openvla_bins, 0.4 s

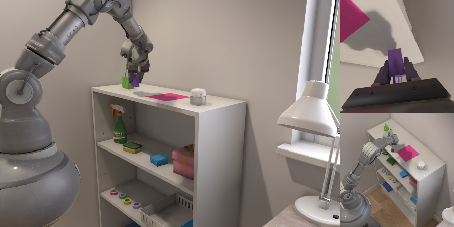R -168 -162 1352, -25 55 80, -94 7 -34, 37. Camera 1288, 0 -97 -24

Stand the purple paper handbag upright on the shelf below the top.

88 132 96 121 183 141 93
